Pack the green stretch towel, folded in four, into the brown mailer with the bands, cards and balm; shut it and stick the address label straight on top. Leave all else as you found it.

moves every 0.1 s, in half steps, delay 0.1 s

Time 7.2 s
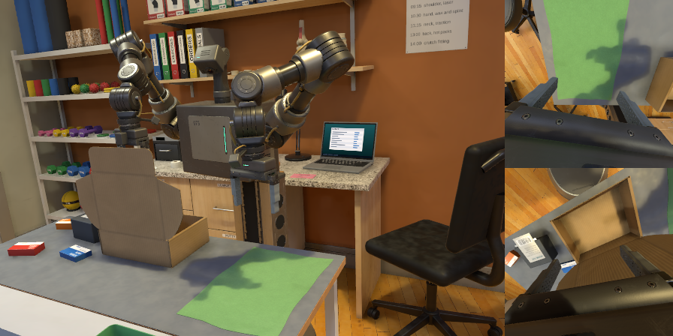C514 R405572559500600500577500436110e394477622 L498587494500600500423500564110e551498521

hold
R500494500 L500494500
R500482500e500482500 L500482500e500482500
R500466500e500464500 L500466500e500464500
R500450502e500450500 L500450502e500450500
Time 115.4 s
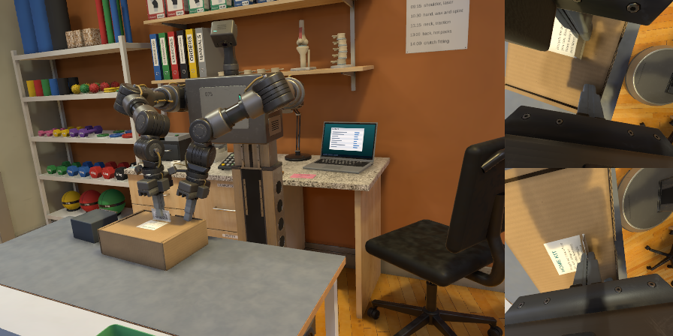C514 R419612562503600503550495586000e393522611 L441616557470595495545518587000e515521551

hold
hold
hold
R498526500499500504500
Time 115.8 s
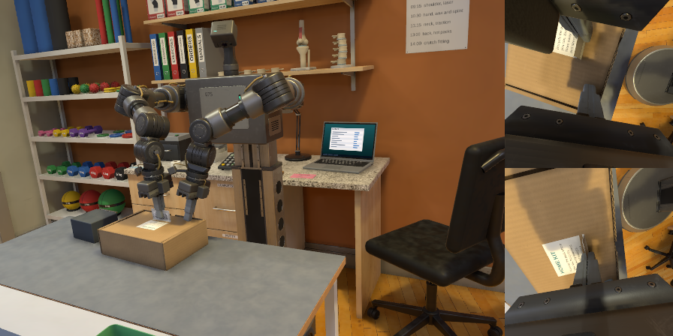C514 R419613562504600504550494586000e393523611 L441616557470595495545518587000e515521551

R498518498497500506500
R498510498495500505500
R498504498493500507500
R498500498486500512500
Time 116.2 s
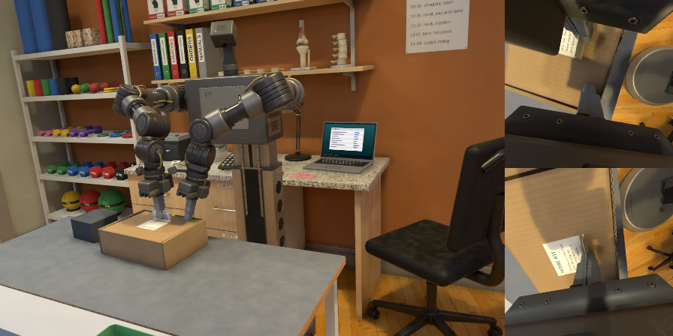C514 R419613562502600502550498587000e392522611 L441616557471596496545518587000e515521551

R498498500477500516500
R498498500470500521500
R500498500468500523500e489482506
R500498500466502521500
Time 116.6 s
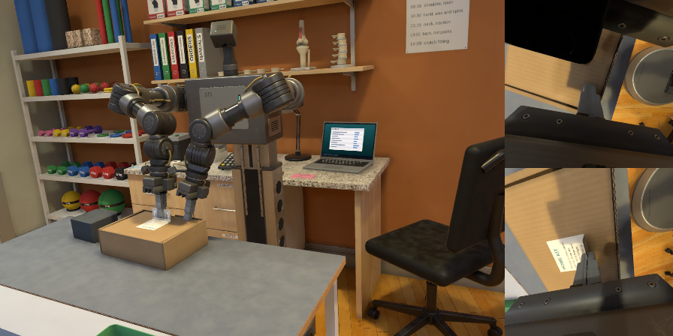C514 R420612562492599485549517585000e388520613 L441616557471595496545518587000e515521551

R500498500466500521500
R500498500466500521500
R500500502466500521500
R502504502468500519500e532502489
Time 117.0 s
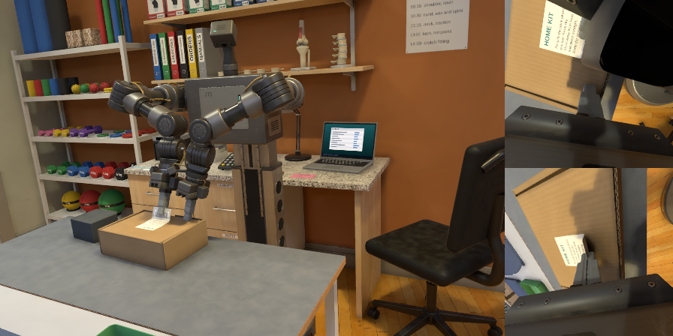C514 R420611562478590463545543578000e388518613 L441616557471595496545518587000e515521551

R502504502466500521500
R502504502466500521500
R504502503468500519500
R502502500480500513500
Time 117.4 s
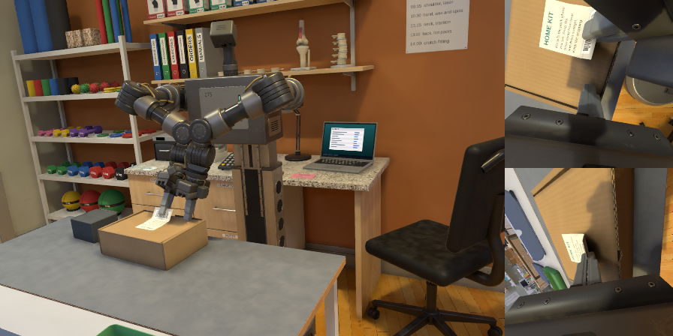C514 R420612563467576444538565566000e396520610 L441616557471595496545518587000e515521551

hold
hold
hold
hold
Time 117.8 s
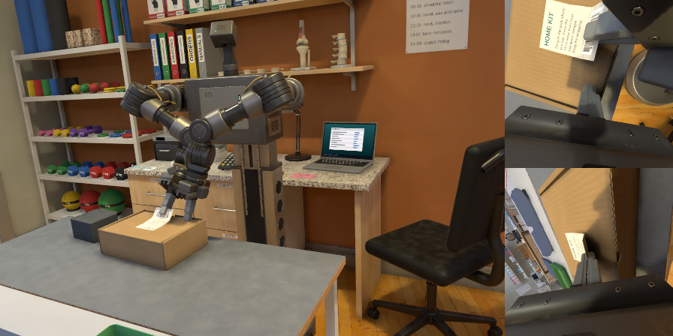C514 R420612563464571439535571561000e401522609 L441616557471595496545518587000e515521551

hold
R494500489
R487500480500502500500
R481500470
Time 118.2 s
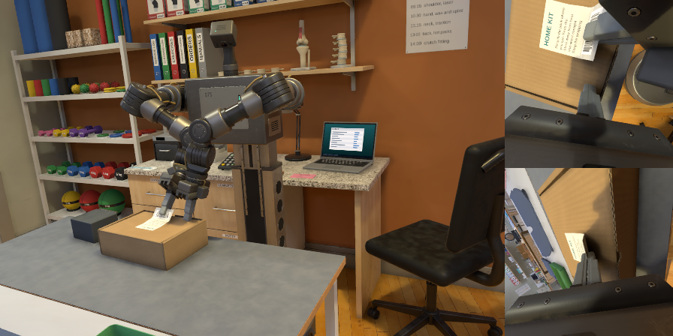C514 R420612562464571439535571561000e400522609 L441616557470595496545518587000e515521551

R482504473500502500514
R487502483500502500500
R495502493
hold
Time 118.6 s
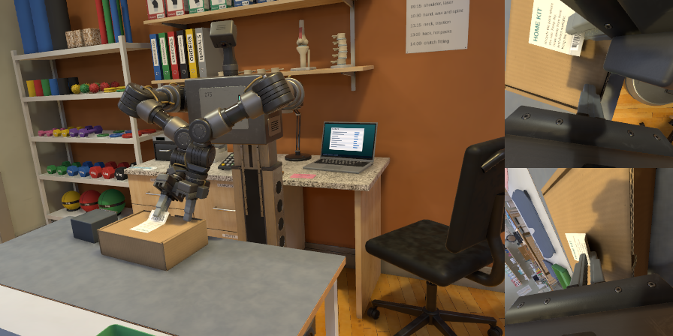C514 R417612558463571439536571561013e398522610 L441616557471595496545518587000e515521551

hold
hold
hold
L516492489
L525472474
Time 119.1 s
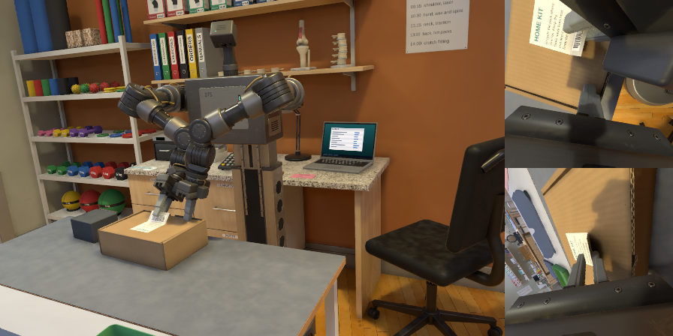C514 R417612558463571439536571560014e398522610 L441616557471595496545518587000e515521551

L509466447501502494500
L479474431502504488500e461474512
L453486419503504484500e417484522
L440492413503504482500
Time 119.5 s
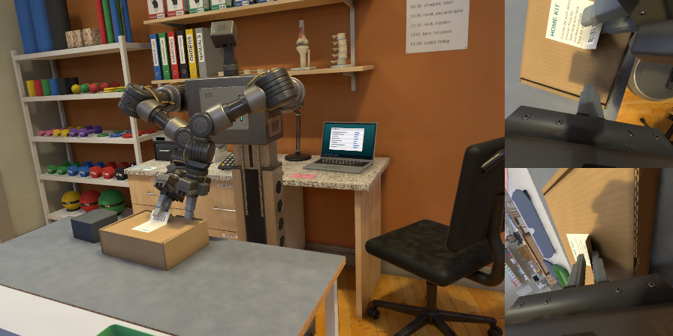C514 R417612558463571440536571561014e398522610 L443611548474597497547515587000e515517551

L435498420501504482500
L434500438501504484500
L424502479
L412504515499502496500
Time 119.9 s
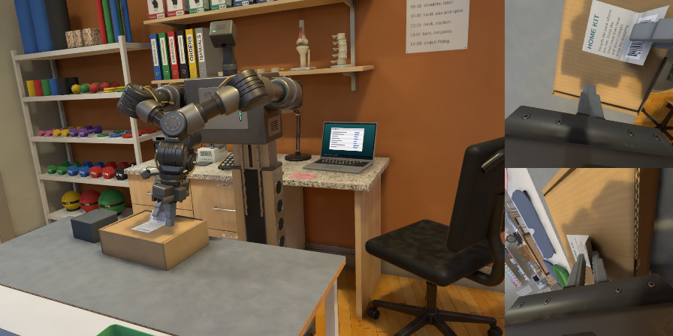C514 R417612558463571440537571561014e398522610 L431610533485599500551508586000e494518559

L405508543
L406510551
L425514546
L450518530
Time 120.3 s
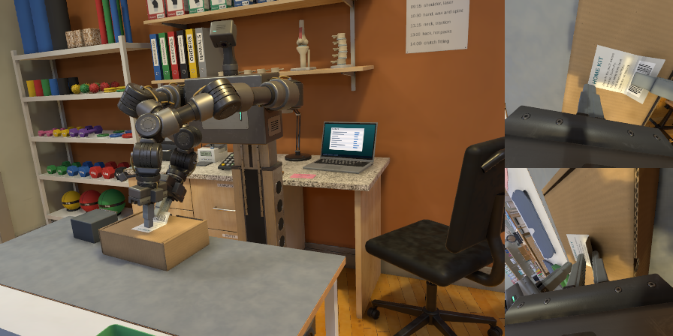C514 R417612558463571440536571561014e398522610 L413611538487599500552507585000e474524571

L477524514
L493526505
L500520500
hold
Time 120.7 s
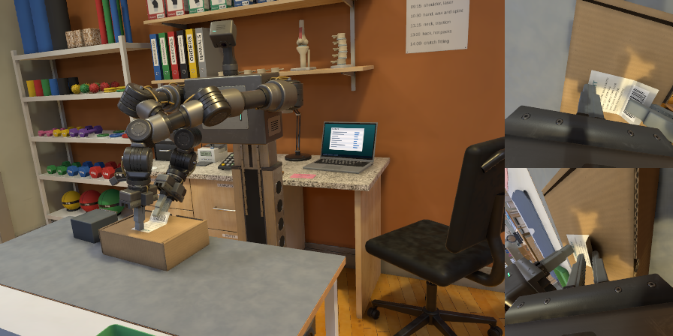C514 R417612558463571440536571561014e398522610 L407615542487599500552507585000e467529577

hold
hold
R509498516
R521492532e521486497
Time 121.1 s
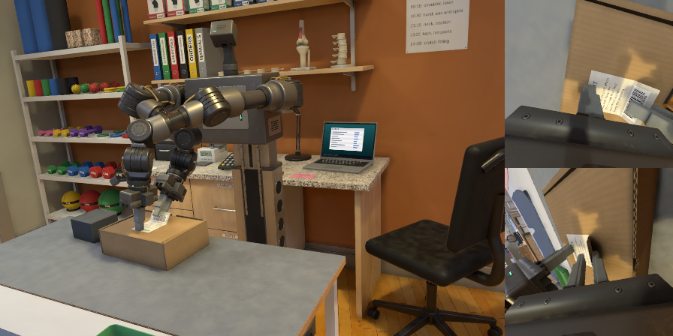C514 R417612558463571439536571560014e398522610 L407615542487599499552507585000e466529577

R525490543500498498500e529474497
R515490545503498494500
R479488549511492482500
R444486553518486467495
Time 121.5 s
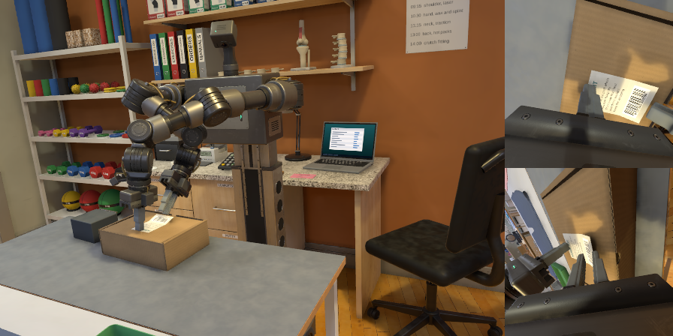C514 R421610566465571439537570561014e402518609 L407615542487599499552507585000e466529577

R423490548528486456500
R425500536535486451486e296496611
R434510519539488450500e337514608
R441516510541490450500e383522589
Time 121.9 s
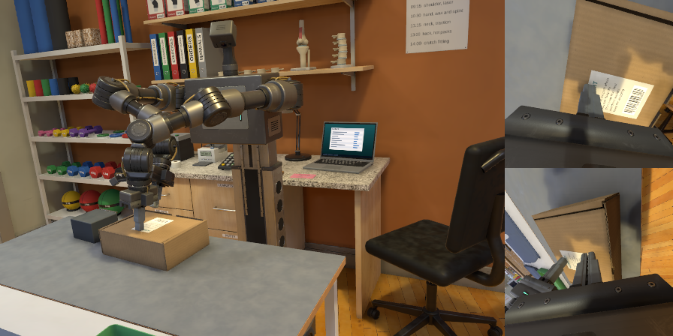C514 R409609575488586451546548574000e368514623 L407615542488599499551507585000e467529577

R459524505531494463500
R476526500518496477500
R490532498508498489500
R496532499
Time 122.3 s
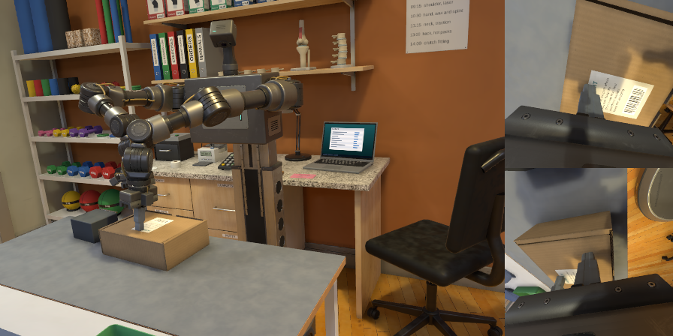C514 R401612577513595470551519584000e352519635 L407615542488599499551507585000e466529577

R498522500
R498512500
hold
hold
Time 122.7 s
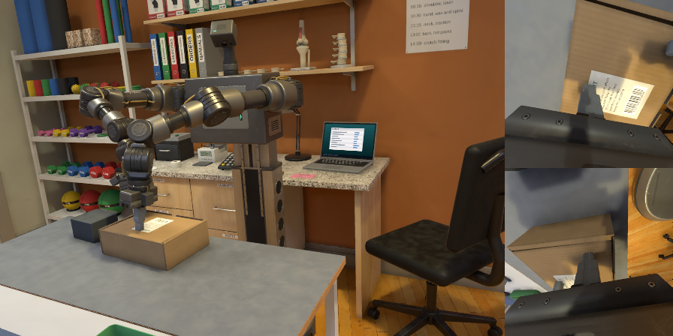C514 R400615577515595471551518584000e351522636 L407615542487599499552508585000e466529577

L510510514502500498500
L519510530505500497500
L527512543507500495500
L528512549509500495500
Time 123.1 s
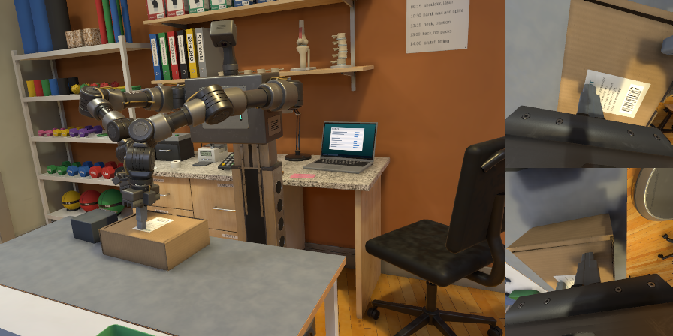C514 R400615577515595472551517584000e351522636 L409615545488599500551506586000e469528575

L530512552e538480470
L531512554509500495500e533482473
L532512552511500496500e530490477
L530512552511500496500e528500478
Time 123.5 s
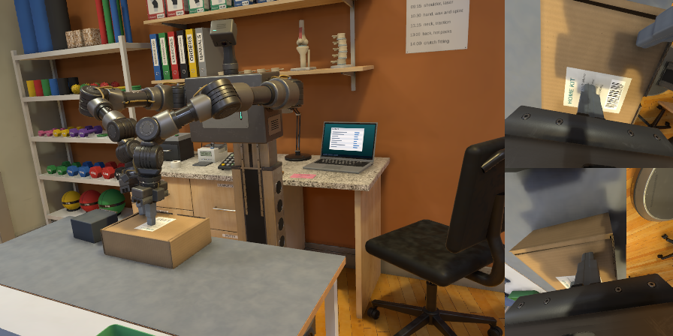C514 R400615577515595472551517585000e351521636 L414615553490599502551503586000e475523569

L525512553511502496500
L526512549509502495500
L521512534
L511512520
